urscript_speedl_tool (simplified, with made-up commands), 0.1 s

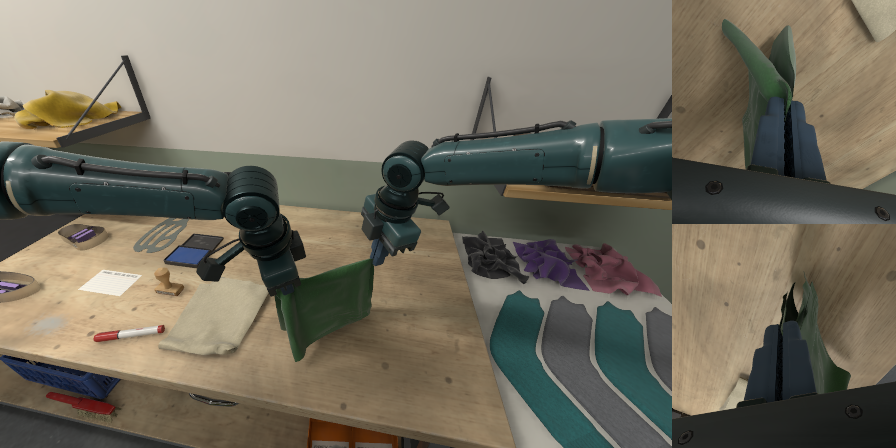R 82 362 411, -11 98 15, 40 18 -90, 2. L -88 362 338, 6 97 24, -38 -20 90, 3. Base. Head 0 34. Camera 1201, 0 56 83, 100 0 0

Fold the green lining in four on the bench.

right: speedl(in_tool([-0.029, -0.001, 0.009, 0.29, 0.17, 0.57]), a=5)
right: rq_move(255)
left: speedl(in_tool([0.005, 0.110, 0.023, -0.24, -0.23, 0.63]), a=5)
left: rq_move(243)
set_base([0.000, 0.000, 0.00])
set_head([0.00, 0.00])
